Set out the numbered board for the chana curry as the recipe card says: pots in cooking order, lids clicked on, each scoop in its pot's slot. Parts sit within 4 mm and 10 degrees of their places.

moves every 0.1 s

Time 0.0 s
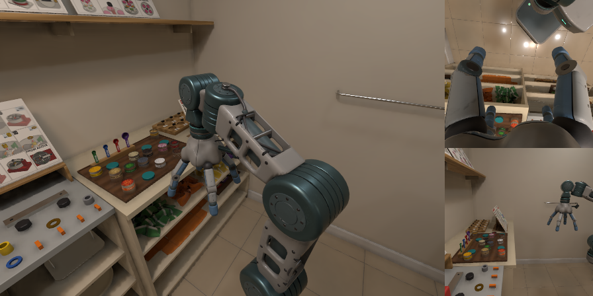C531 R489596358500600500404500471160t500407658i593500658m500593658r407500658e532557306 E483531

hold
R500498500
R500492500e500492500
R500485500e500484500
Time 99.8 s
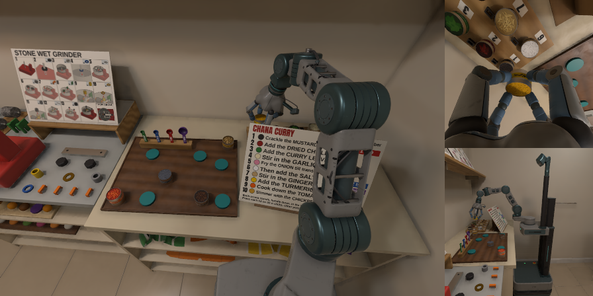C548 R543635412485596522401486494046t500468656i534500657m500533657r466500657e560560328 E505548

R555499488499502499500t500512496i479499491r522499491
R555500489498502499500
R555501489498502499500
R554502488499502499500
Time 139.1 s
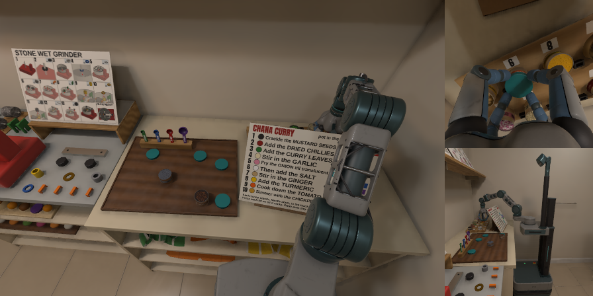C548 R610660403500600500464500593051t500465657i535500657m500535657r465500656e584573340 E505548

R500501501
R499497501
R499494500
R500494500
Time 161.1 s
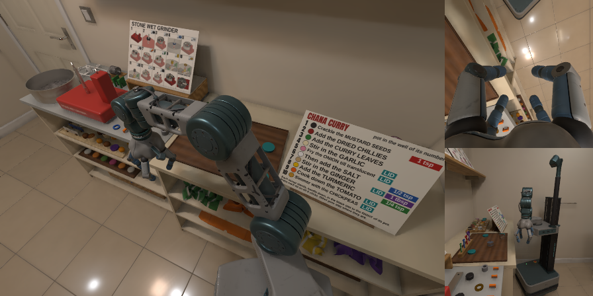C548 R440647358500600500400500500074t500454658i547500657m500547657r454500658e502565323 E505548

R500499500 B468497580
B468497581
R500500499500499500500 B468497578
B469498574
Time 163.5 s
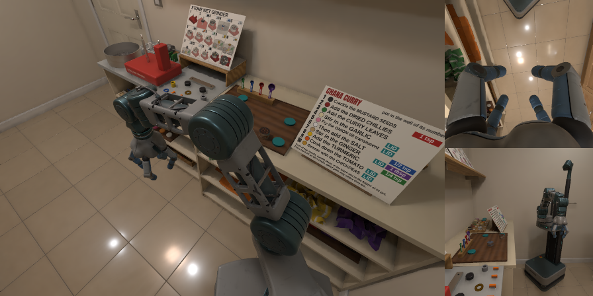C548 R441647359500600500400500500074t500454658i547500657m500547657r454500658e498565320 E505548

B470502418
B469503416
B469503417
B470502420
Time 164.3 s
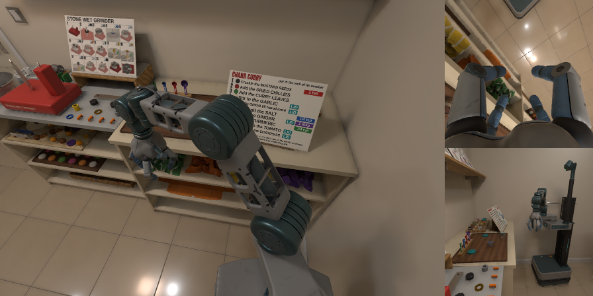C548 R441647359499600500400499500074t500454658i547500657m500547657r454500658e500565320 E505548

R499499499 B481502450
B484501459
R499500500 B487501468
B491501477
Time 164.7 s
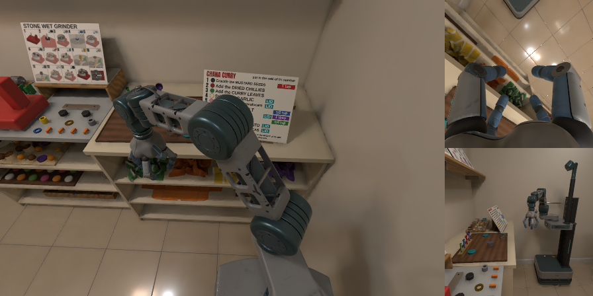C548 R441646359499600500400499499074t500454658i547500657m500547657r454500658e499565320 E505548

B494501486
R499500499
R499500499
hold
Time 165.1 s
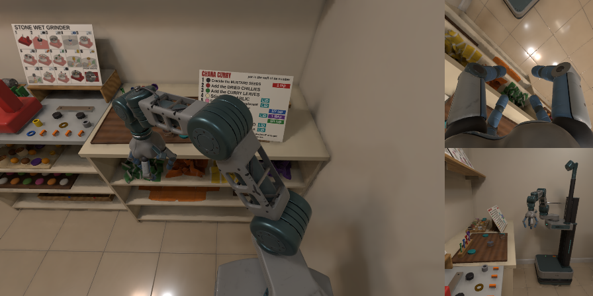C548 R440647359500600500400500499074t500454658i547500657m500547657r454500658e500565320 E505548

hold
hold
B500500500
B503500500
B512500501
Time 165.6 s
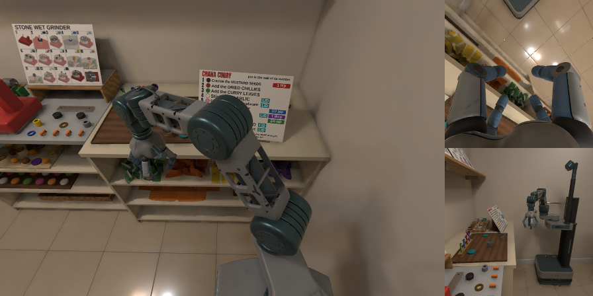C548 R440647359500600500400500500074t500454658i547500657m500547657r454500658e500565320 E505548

B522500502
B532500502
B542500501
B550500503
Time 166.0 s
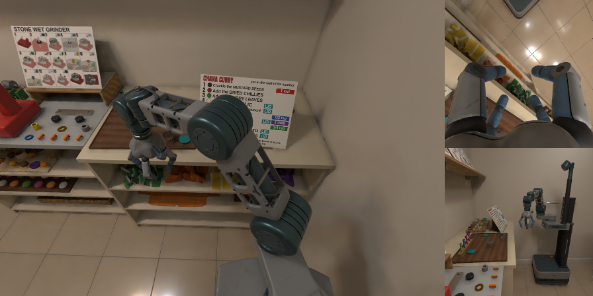C548 R440646359500600500400500500074t500454658i547500657m500547657r454500658e500565321 E505548

B556500504
B562500506
B566500508
B567500509
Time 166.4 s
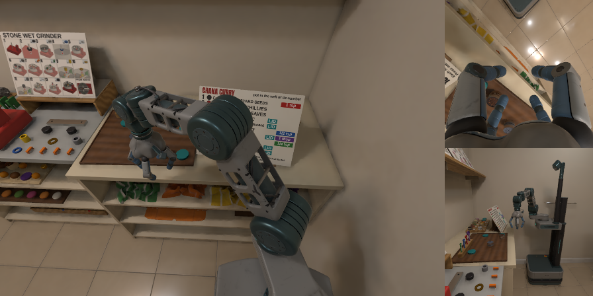C548 R440646359500600500400500500074t500454658i547500657m500547657r454500658e500565324 E505548

B567500509
B566500508
B563500508
B557500507
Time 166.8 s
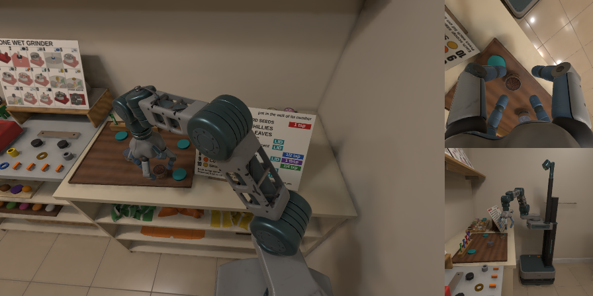C548 R440647359500600500400500500074t500454658i547500657m500547657r454500658e500565320 E505548

B550500507
B543500506
B534500504
B524500503
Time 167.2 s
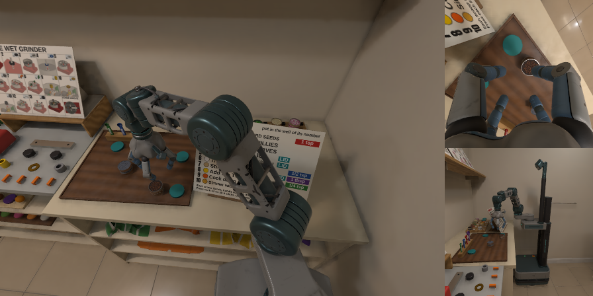C548 R440647359500600500400500500074t500454658i547500657m500547657r454500658e500565321 E505548

B513500501
hold
hold
hold
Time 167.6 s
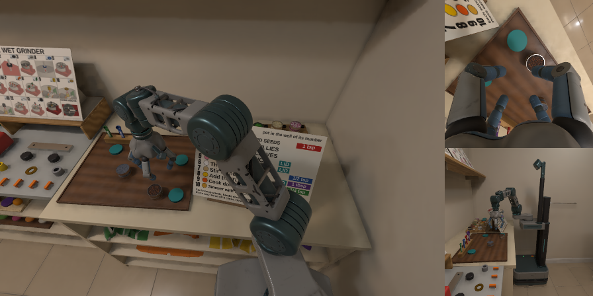C548 R440647359500600500400500500074t500454658i547500657m500547657r454500658e500565320 E505548

hold
hold
B504500500
B510500500
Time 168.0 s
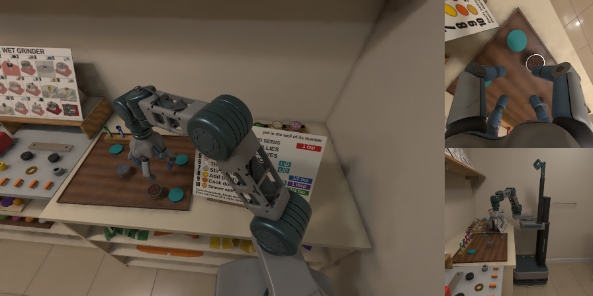C548 R440646359500600500400500500074t500454658i547500657m500547657r454500658e500565321 E505548

B511500500
hold
hold
hold
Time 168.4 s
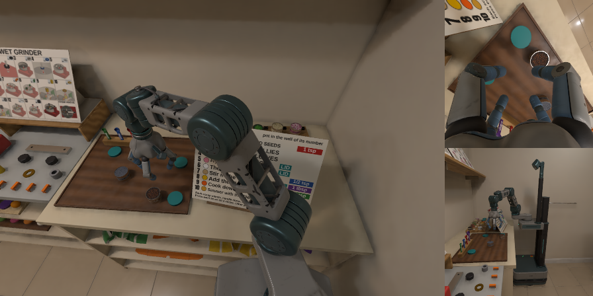C548 R440646359500600500400500500074t500454658i547500657m500547657r454500658e500565320 E505548

hold
hold
hold
R507506493500506500500t500504500i497500501m500497501r504500500
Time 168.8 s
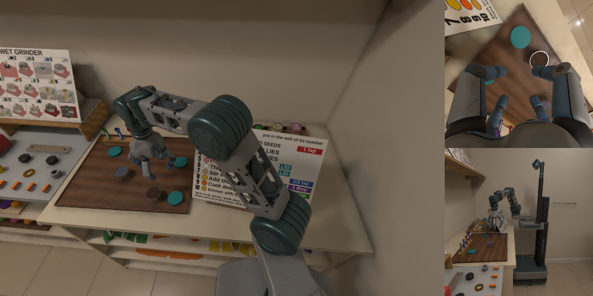C548 R440646359500600500400500500074t500454658i547500657m500547657r454500658e500565320 E505548

R513513486500512500500t500504499i495500499m500495499r507500498
R516516482500516500500t500515496i479500495m500479495r522500494
R516515482500518500500t500505499i494500499m500494499r507500499
R516515483499519500500t500498501i503500501m500503501r496500501
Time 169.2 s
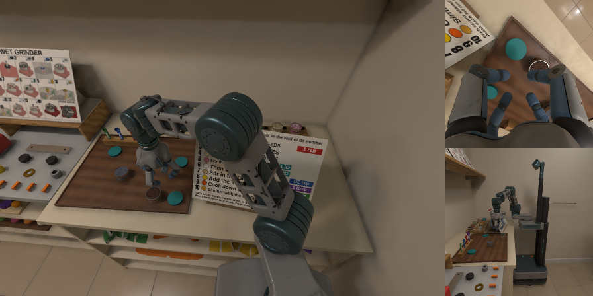C548 R446652352500600501402500520050t500465655i534500655m500534655r468500655e504562317 E505548

R516515483499519500500t500493502m500509503r489500503
R516516483500518500500
R516516483500517500500
R515515484499516500500
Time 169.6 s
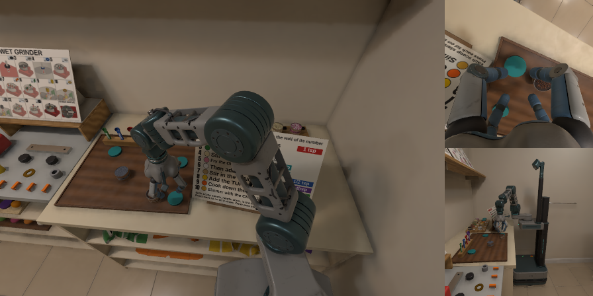C548 R453659345500600501411499545065t500458657i542500657m500542658r458500657e509559314 E505548

R513513486499513500500
R508508491500507499500
hold
R501500499500500500500
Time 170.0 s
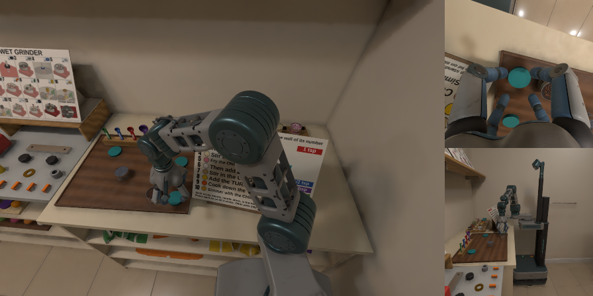C548 R456663342500600501417500556065t500458657i543500657m500542658r458500658e510558313 E505548

hold
hold
R499511501
R498522501
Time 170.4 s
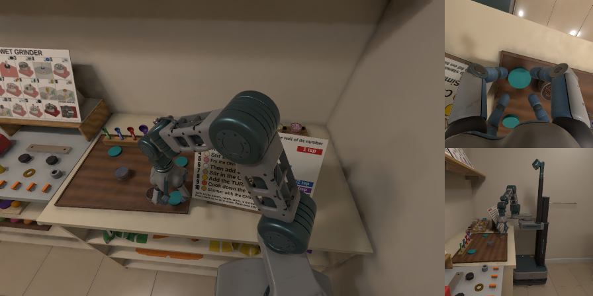C548 R456663342500600500417500556065t500458657i543500657m500542658r458500658e509559313 E505548

R499523501
R500517500
R501509500
hold
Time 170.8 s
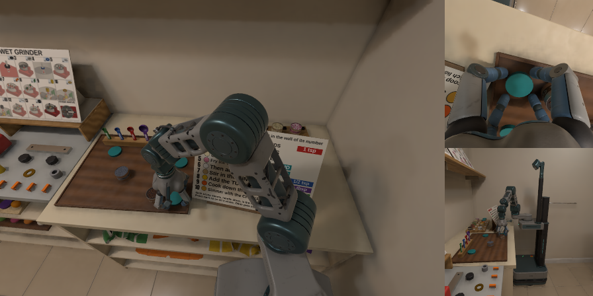C548 R456672342500600500417500556065t500458657i543500657m500542658r458500657e506561315 E505548

hold
Rt500505500i495500500m500494500r506500500
Rt500511500i489500500m500488500r512500500
R500499500t500512500i489500500m500488500r512500500
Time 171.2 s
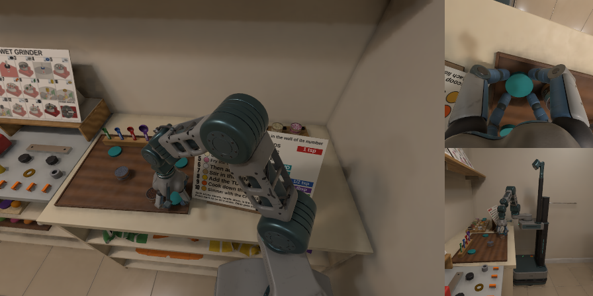C548 R456672342500600501417500556054t500464658i537500657m500537658r464500658e506561315 E505548

R500489501t500501500i498500500m500498499r502500499
R499478504499501500500t500502498i495500498m500493497r505500497
R494473519t500505497i490500496m500488495r510500496
R489476536500502500500t500507497i489500496r511500496
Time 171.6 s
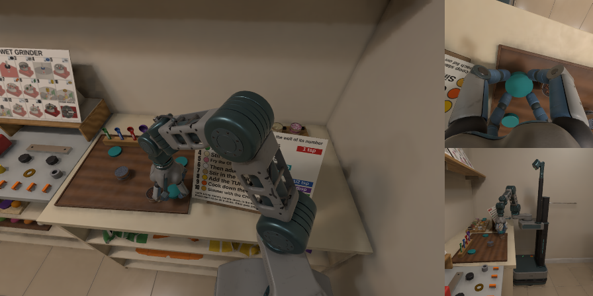C548 R454663347500600500418500557052t500464657i536500657m500536657r465500657e508560315 E505548

R485483548501502500500
R484487552501502500500
R486489554501503500500
R490490556501503500500
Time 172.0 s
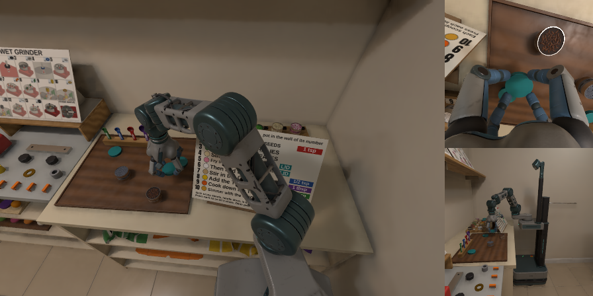C548 R449658366500600500420500559052t500465657i536500657m500536657r465500657e502566324 E505548

R497491556502503500500
R503492555502503500500
R511494554502503500500
R518496553502503500500
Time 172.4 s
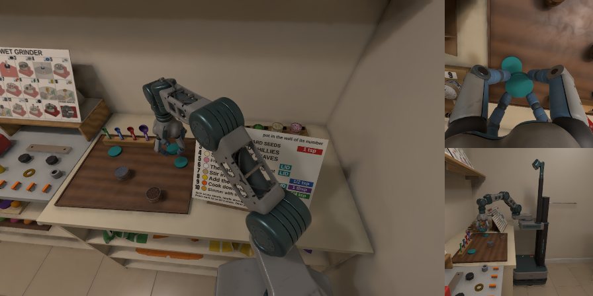C548 R451654391501600502422499563052t500465657i536500657m500536657r465500657e497576335 E505548

R526497551502503501500
R531498548502503501500
R536499543502503500500
R540499538501503500500
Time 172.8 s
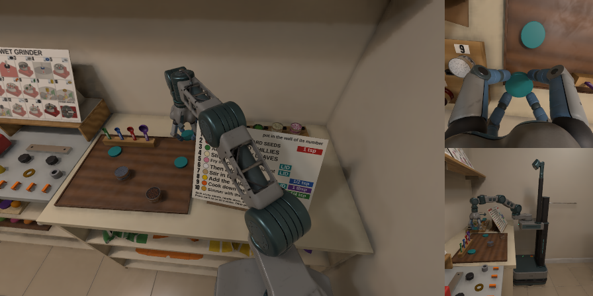C548 R464654410500600503425498566052t500465657i536500657m500536657r465500657e500585345 E505548

R546498533501503500500
R551498528502504500500
R553499520502504500500
R554498514501503500500
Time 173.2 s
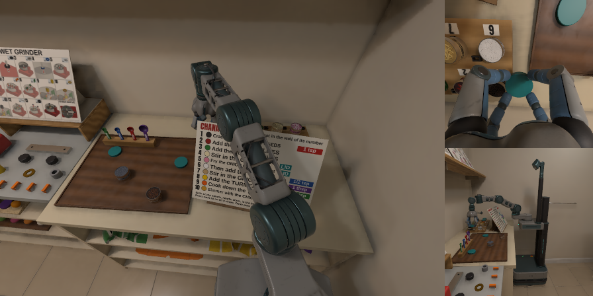C548 R485653421500600505429497570052t500465657i536500657m500536657r465500657e511587351 E505548

R556498509501503500500
R556498506501503500500
R557498503501503500500
R557498503501503500500
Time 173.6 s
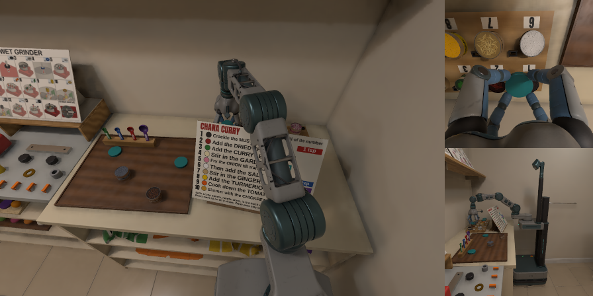C548 R509653424500600506432496573052t500465656i536500657m500536657r465500657e525579351 E505548

R557499504501503499500
R556499505501503499500
R556500505500503500500
R558500506500503500500
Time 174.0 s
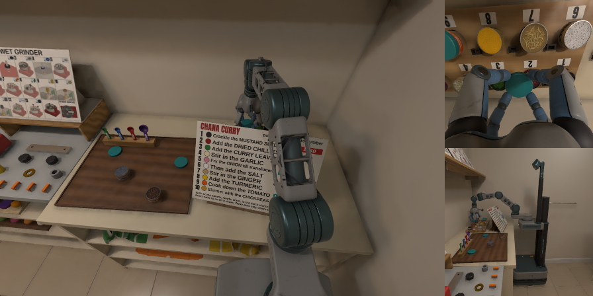C548 R532652426501600507435495575052t500465656i536500657m500536657r465500657e538576350 E505548

R558500506501503500500
R556500507501503500500
R554500507501503500500
R552501508
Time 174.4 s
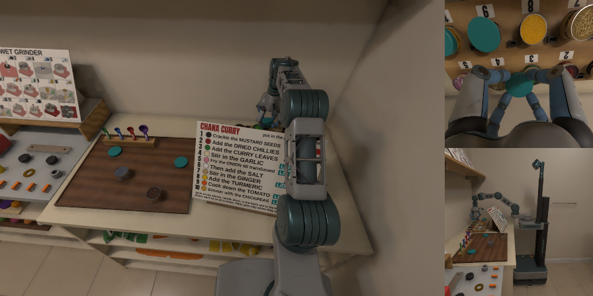C548 R555652429501600508438494578052t500465656i536500657m500536657r465500657e550578352 E505548

R542500507
R530500504500501500500
R515500502
R505500501501501499500
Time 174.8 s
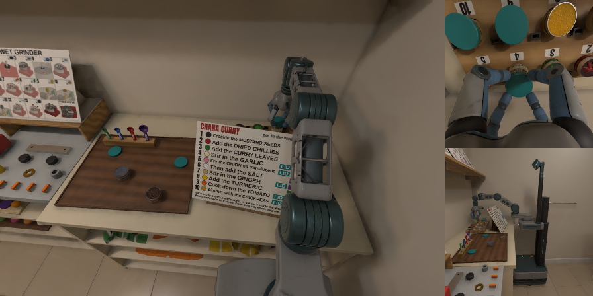C548 R566653431501600508438494578052t500465656i536500657m500536657r465500657e557582354 E505548

hold
hold
R500499500500500500500
Rt500505499i489500496m501488496r509500497
hold
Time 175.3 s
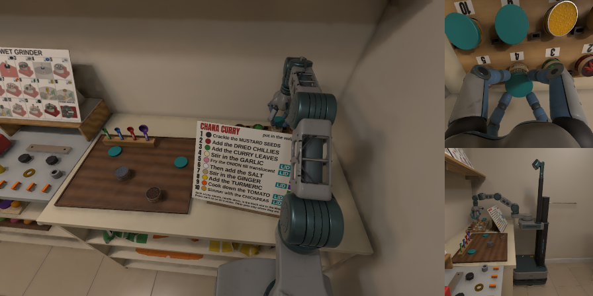C548 R566652431501600509439494579052t500465656i536500657m500536657r465500657e557581353 E505548

R500502499
R501506497499500501500
R501509496501500500500
R501509496506500499500
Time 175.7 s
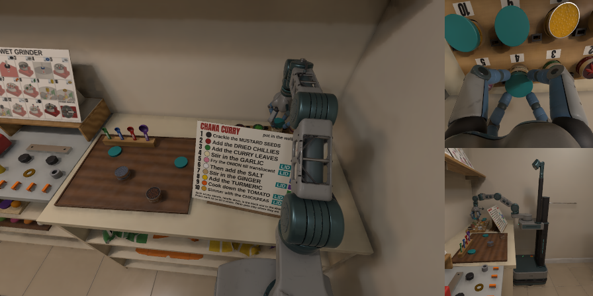C548 R566655430501600509439494579052t500464657i536500657m500535657r465500657e558581353 E505548

R499506496508500499500
R499505497505500500500
R500504500
R500503502
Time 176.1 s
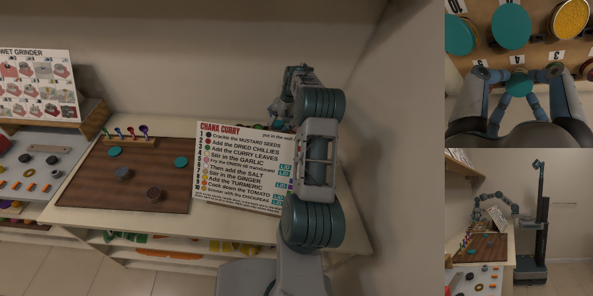C548 R566657429502599516438488578052t500464657i536500657m500535657r465500657e557575349 E505548

R500500503
R500500503
R501501504
R500501502498500500500
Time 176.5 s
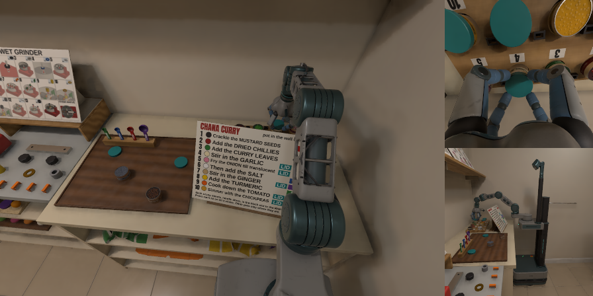C548 R566657430502599516438488578052t500464657i536500657m500535657r465500657e558577350 E505548

R500502502495500500500
R501503503493500501500
R501504503491500501500
R501503503490500501500
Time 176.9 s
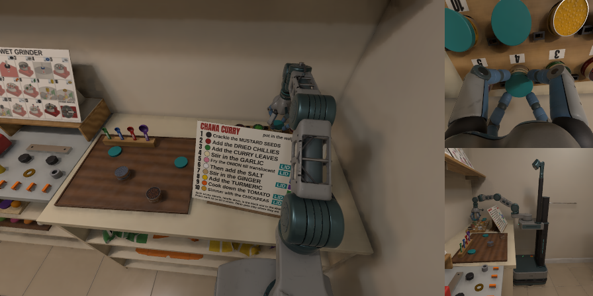C548 R566658431501600506438495579052t500464657i536500657m500535657r465500657e558585355 E505548

R500504501492500501500
R501504500496500501500
R501502499
hold
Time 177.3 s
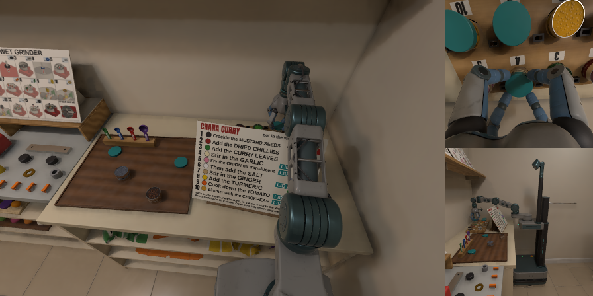C548 R566659431499600499438500579052t500464657i536500657m500535657r465500657e558595360 E505548

hold
R500503500t500508497i487499495m501486495r512499496
R500505500t500512496i480499492m501479492r519499493
R500506500t500513495i479499491m501478491r520499492
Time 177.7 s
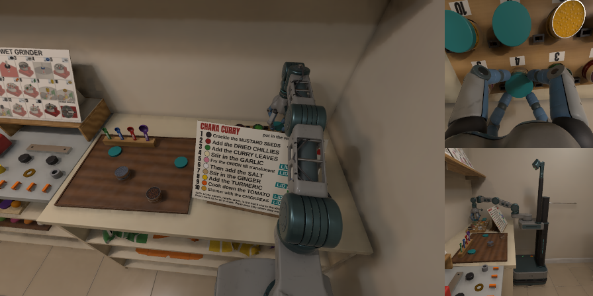C548 R566660431499600499439500579051t500465656i535500656m500535657r465500657e558595360 E505548

R500507501i479499492r520499493
Rt500512496i479499492r520499493
Ri479499492r520499493
R500503501
